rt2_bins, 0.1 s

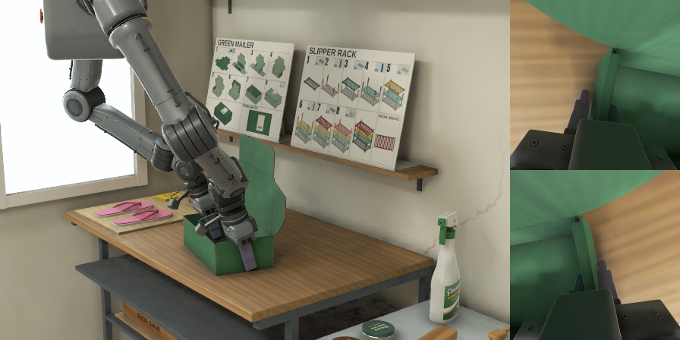R 373 -51 22, 29 5 -96, 17 -98 0, 13. L 328 209 27, 31 4 -95, 17 -99 1, 21. Base. Camera -10 -1869 695, 21 95 -23, 98 -22 0

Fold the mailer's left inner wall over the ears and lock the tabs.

0 128 128 128 128 128 128 255 128 128 125 128 128 128 202 128 128 128
